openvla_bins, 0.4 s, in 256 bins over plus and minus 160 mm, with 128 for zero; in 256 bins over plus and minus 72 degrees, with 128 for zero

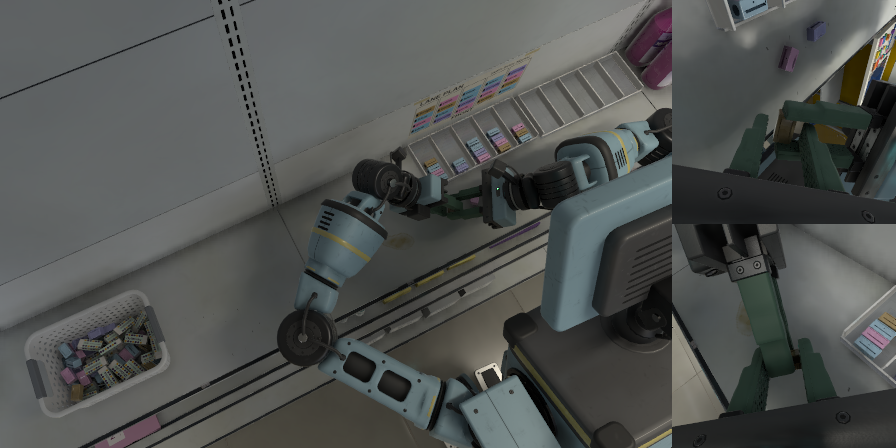R 242 -35 1142, -77 18 62, 6 -94 34, 28. L 233 -32 1143, 76 24 61, 65 -21 -73, 31. Base. Camera 2136, 1 -34 -94

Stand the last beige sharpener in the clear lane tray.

129 124 129 126 131 130 53 97 121 107 119 120 122 71 128 128 128
